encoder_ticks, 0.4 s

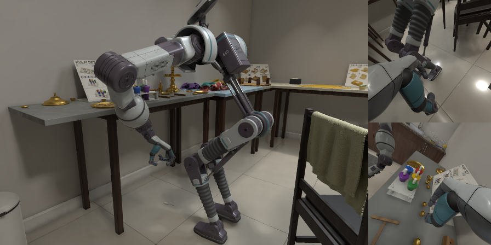R joints 139 47 -98 115 110 -53 -15, 638 -31 998, 0 0 -100, 20 98 0, 12, tips 21 35 153, 23 81 155, 9 54 92. L joints 10 80 -37 129 71 -54 -72, 174 354 521, -13 25 -96, 42 89 18, 31, tips 24 -23 135, 24 -93 137, 8 -54 93. Torso joints 326. Base. Camera -630 1190 1047, 60 -77 -24, -79 -61 0
3635,2588,937,3356,3299,1445,1878,12,21,35,153,23,81,155,9,54,92,2166,2961,1622,3521,2859,1430,1231,31,24,-23,135,24,-93,137,8,-54,93,326,0,0,2048

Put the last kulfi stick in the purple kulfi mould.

3649,2560,924,3363,3288,1466,1914,12,21,36,153,23,81,154,9,54,93,2166,2962,1622,3521,2860,1431,1230,31,24,-23,135,24,-93,137,8,-54,93,325,7,-24,2048
